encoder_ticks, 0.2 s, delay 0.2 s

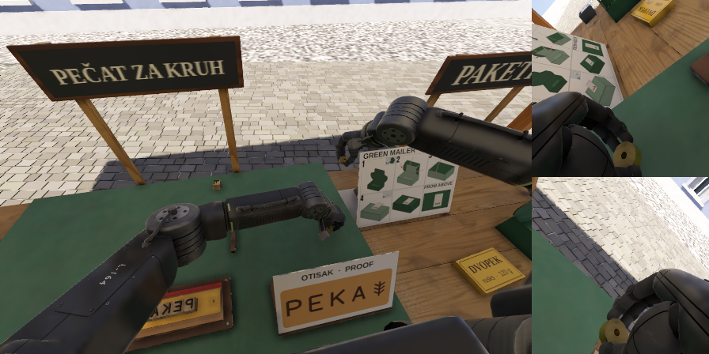R joints 94 77 -91 119 66 -66 47, 503 -319 242, 0 0 -100, 100 0 0, 19, tips 13 23 104, 20 54 105, 5 55 105, -9 36 47, -18 35 42. L joints 64 -12 -91 71 61 -49 4, 390 -269 59, 0 0 -100, -15 99 0, 19, tips 13 -23 104, 20 -54 105, 5 -55 105, -8 -34 48, -18 -34 43. Torso joints 800. Base. Camera 133 -19 611, 68 -13 -73, -19 -98 0
3116,2924,1018,3401,2800,1302,2584,19,13,23,104,20,54,105,5,55,105,-9,36,47,-18,35,42,2774,1909,1008,2861,2745,1490,2099,19,13,-23,104,20,-54,105,5,-55,105,-8,-34,48,-18,-34,43,800,0,0,2048

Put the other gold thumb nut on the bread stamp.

3117,2924,1018,3402,2800,1302,2584,5,14,41,98,19,46,102,5,46,102,-9,36,46,-18,35,43,2775,2046,1046,3133,2466,1269,2605,4,15,-39,99,18,-45,102,5,-48,102,-8,-35,48,-18,-34,43,800,0,0,2048
